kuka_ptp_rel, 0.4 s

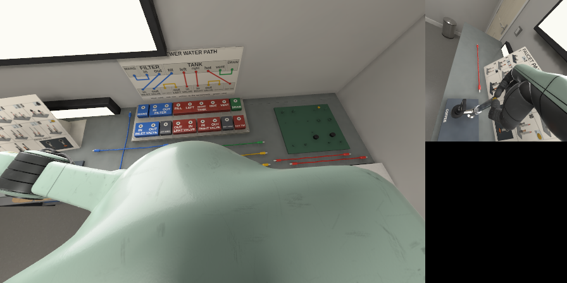R joints -59 71 30 -9 -65 15, 531 735 1098, 0 0 -100, 70 71 0, 0, tips 22 41 129, 25 67 131, 8 53 81, -14 50 71. Torso joints 684. Base. Camera 86 -19 1641, 38 -14 -91, -34 -94 0

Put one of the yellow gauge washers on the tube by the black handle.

PTP_REL {A1 0.02, A2 0.25, A3 -0.77, A4 -0.03, A5 0.51, A6 0.07}
GRIP(0.6)
